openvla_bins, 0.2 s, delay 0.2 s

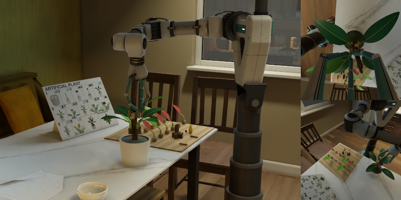R -47 34 1877, 3 91 41, -72 -26 65, 15, tips 0 -14 200, 12 7 199, -12 7 199. Base. Camera 698, 1 -98 -22

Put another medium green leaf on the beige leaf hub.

129 116 115 128 128 128 22 128 128 128 128 128 128 128 128 128 128 128 128
